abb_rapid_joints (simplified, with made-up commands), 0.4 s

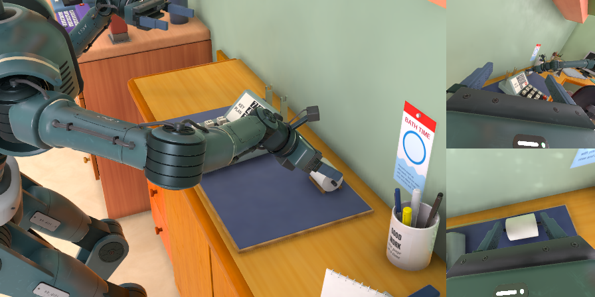R joints 89 50 -109 96 -144 43 74, 628 -257 822, 76 3 -65, 4 -100 1, 79. L joints 8 44 9 138 -101 48 -5, 427 172 1039, 68 -73 -7, -73 -68 7, 110. Torso joints 293. Base. Camera 127 -1144 1524, 25 80 -55, 95 -32 -4
T_ROB_R: MoveAbsJ [89.3,50.3,-109.2,96.4,-143.6,43.2,74.0], v10, fine, tool0;
T_ROB_R: g_MoveTo 78.9;
T_ROB_L: MoveAbsJ [7.6,44.4,9.0,138.2,-101.4,48.1,-4.8], v10, fine, tool0;
T_ROB_L: g_MoveTo 110.0;
Set_torso [293.2];
Set_base [0.0,0.0,0.0];

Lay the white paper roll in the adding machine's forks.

T_ROB_R: MoveAbsJ [89.2,50.3,-109.2,96.4,-143.7,43.2,74.0], v10, fine, tool0;
T_ROB_R: g_MoveTo 68.6;
T_ROB_L: MoveAbsJ [7.5,44.4,9.0,138.2,-101.4,48.1,-5.0], v10, fine, tool0;
Set_base [-0.1,0.0,0.0];
